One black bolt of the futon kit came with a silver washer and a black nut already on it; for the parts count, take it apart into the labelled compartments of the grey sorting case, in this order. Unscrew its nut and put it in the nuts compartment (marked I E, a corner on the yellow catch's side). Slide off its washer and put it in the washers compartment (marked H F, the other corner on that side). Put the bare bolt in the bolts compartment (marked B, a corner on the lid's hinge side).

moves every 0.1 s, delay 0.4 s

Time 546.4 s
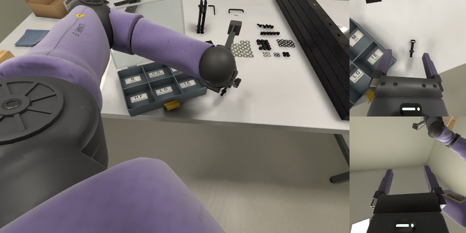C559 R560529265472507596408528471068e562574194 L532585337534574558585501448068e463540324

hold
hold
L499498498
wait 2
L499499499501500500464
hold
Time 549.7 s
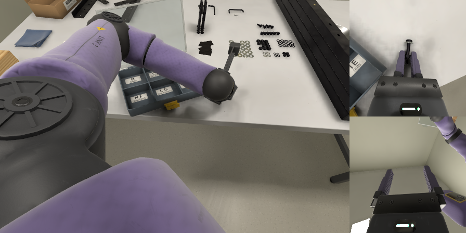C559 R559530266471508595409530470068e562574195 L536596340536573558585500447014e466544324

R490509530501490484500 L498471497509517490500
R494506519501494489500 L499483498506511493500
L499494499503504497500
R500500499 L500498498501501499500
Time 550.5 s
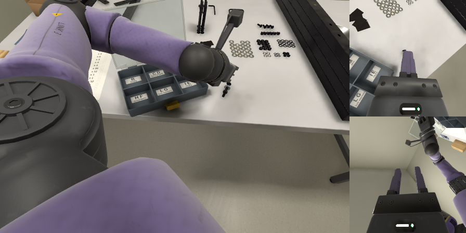C557 R560536280458516589428554456030e571573205 L540578336560558555569497428000e457538319

L498511493498488503500
L498512492497486504500
L497511492498486504500
L497509493499488503500
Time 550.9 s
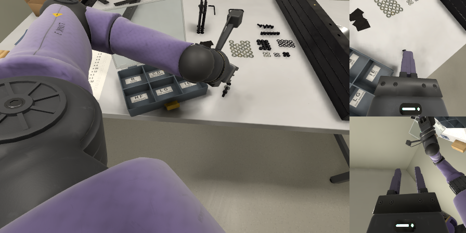C557 R559536280458516589428554457030e570573205 L540579336557559557573497432004e460540320

L498507494499491502500
L499505495499493502500
hold
hold
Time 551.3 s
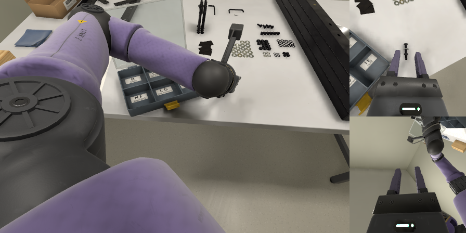C557 R559536280458516589428554457030e570573205 L538585333540564566586499449032e468544321

hold
L502509504
L504518508500501500500
L505521508
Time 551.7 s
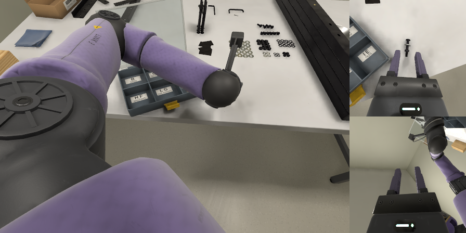C557 R559536280458516589428554457030e570573205 L538586332534565568589500455032e471545321

L504520507e507504499
L503516504e508498501
L501511502e508495502
L501505501e506496501
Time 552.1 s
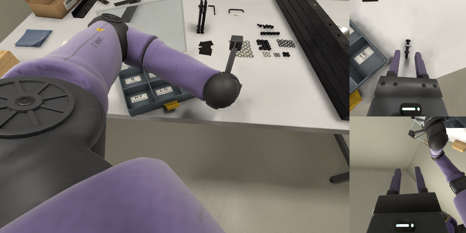C557 R559536280458516589428554457030e570573205 L540593335535565567589500454032e472547320

hold
hold
hold
L499499499500500500468
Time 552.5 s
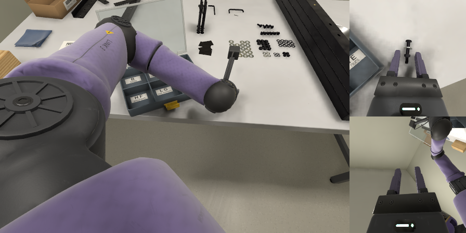C557 R559536280458516589428554457030e570573205 L541598337535565567589500454032e475546320

hold
hold
hold
hold
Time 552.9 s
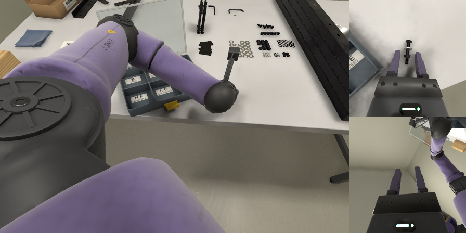C558 R559536278459516590428554457030e569572203 L541598335536565567588500453025e475546319

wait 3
R498501504500498497500 L500492498500505500500
R496503509500497494500 L501484498500511500500
R495504513501496493500 L501477498500516500500
R494505516501495491500 L500473497501520499500
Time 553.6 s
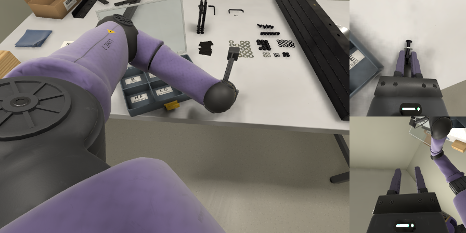C558 R559536278459516590428554457030e568572203 L541598335536565567588500453014e474546319

R493507520501494489500 L499470497503521496500
R493508522500493488500 L498469496504522493500
R493508523500492487500 L497469496505521490500
R493508524501492486500 L496470496505520488500
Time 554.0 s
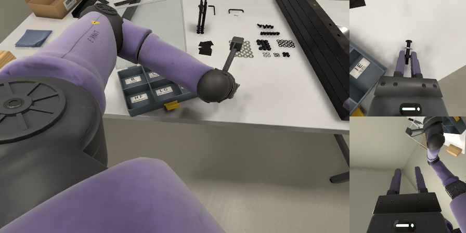C558 R556538286455521587439564453030e569571208 L541587334553564555572500431014e466540320

R494508524501493486500 L495471496506520487500
R494508524501493487500 L494473495506519487500
R493508522501493488500 L494476495505518489500
R493508520501494489500 L495478495504518492500
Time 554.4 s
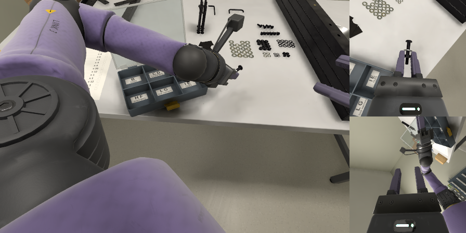C558 R554542296450529582456573447030e570567217 L540576333574553541550497414014e451535317

R494508519501495491500 L496481496504515494500
R493508517501496493500 L497487497503508496500
R493507516500497494500 L499495498
R495505510500499496500
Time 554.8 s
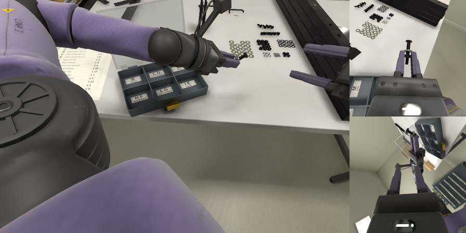C558 R551546306448538576476580444030e569562226 L538565331590538521524498403014e441533312

hold
hold
R500499498
hold
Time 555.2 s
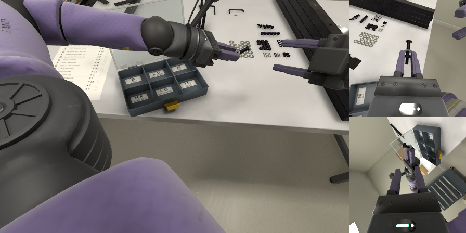C558 R549549314447542574486581444030e568559231 L537562331593534516517499401014e440532310

hold
R499498497 L500500497
hold
R500499498
hold
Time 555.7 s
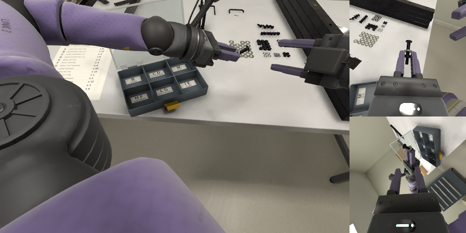C558 R549549314448542574486581444030e567559231 L537562331593534516517499401014e440532310

hold
R497501501 L500499498500502504500
R495504504501499499500 L498498497500505507500
R494506507 L497497496500508510500
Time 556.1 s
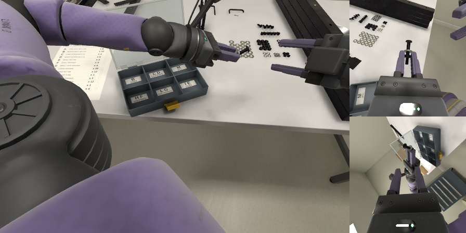C558 R549549313448542574486581444030e568559231 L537562331593534516517499401014e440532310

R494506508 L497496495500510513500
R493506508 L496495495501511514500
R493506507500500499500 L495495495501511514500
R494506507 L495495495500510514500
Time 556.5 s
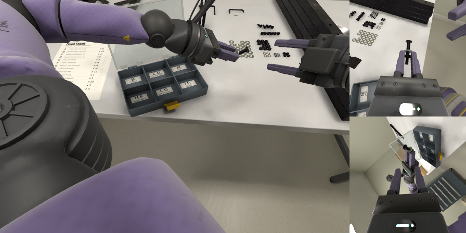C558 R547551316447542574487582444030e566559232 L536562330590543510510501401014e440532311

R494505506500499499500 L496496496500509513500
R495504505 L496496497500508510500
R496503504 L497496497500506509500
R497503503 L497497497500505507500
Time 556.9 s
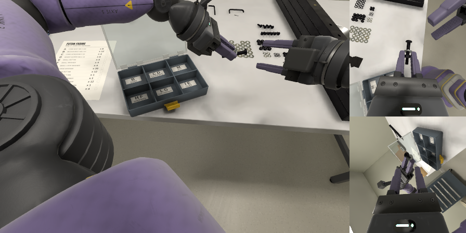C557 R544555322447543573489582444030e565560237 L534561331579562497495502400014e444531313

R497502502 L498498497500504505500
L499498498
hold
hold
